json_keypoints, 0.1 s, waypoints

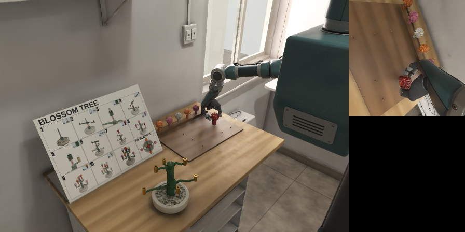R 558 -314 56, -36 -28 -89, 79 42 -45, 36, tips 15 21 124, 24 72 125, 6 72 125, -10 40 62, -21 39 56. Camera -97 619 703, 61 -61 -50, -70 -71 1
{"arm": {"points": [601.0, -280.7, 162.7, 535.7, -325.6, 68.4, 579.7, -302.5, 43.4], "thumb": [15.2, 21.3, 124.4], "index": [24.0, 71.8, 125.1], "middle": [6.4, 72.1, 125.0], "ring": [-9.8, 40.3, 62.5], "little": [-21.0, 39.3, 56.4]}}

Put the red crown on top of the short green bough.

{"arm": {"points": [601.6, -281.4, 164.8, 541.8, -323.0, 67.3, 574.5, -305.8, 48.7], "thumb": [16.0, 27.5, 123.6], "index": [23.7, 68.3, 124.5], "middle": [6.3, 68.5, 124.3], "ring": [-9.8, 40.3, 60.2], "little": [-21.0, 40.3, 54.4]}}
